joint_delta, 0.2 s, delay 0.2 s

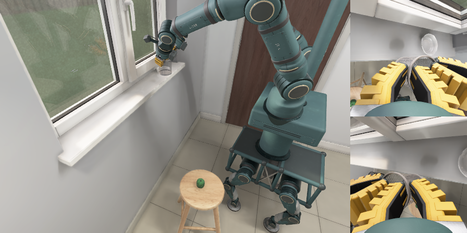R joints -37 53 -4 67 10 37 5, 629 245 1027, 30 57 -77, 42 -80 -43, 5. L joints 34 20 23 95 8 38 -20, 615 304 1026, 50 -39 -77, -4 -90 43, 5. Torso joints 11. Camera 62 1020 1336, 45 -68 -58, -83 -55 0

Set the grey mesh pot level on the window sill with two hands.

R561635519278503586458495 L448624474361461507530495
